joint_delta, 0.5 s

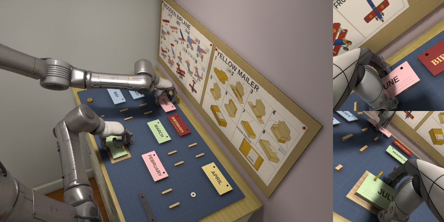R joints 21 9 -68 102 -14 -95 80, 475 37 32, -1 -1 -100, 99 -15 0, 66, tips 12 10 134, 26 92 136, 7 93 136, -11 44 70. L joints 43 12 -34 55 17 -51 28, 795 140 25, 0 -1 -100, -99 15 0, 54, tips 13 -16 134, 26 -86 135, 7 -86 136, -11 -44 68. Torso joints 898. Base. Camera 223 -576 868, 45 55 -70, 81 -58 7

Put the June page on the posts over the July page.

R524529537569537455465501t500500500i500500500m500501500r500500500 L437528512686468385528498t500498500i500501500m500501500r500501501 B500500500
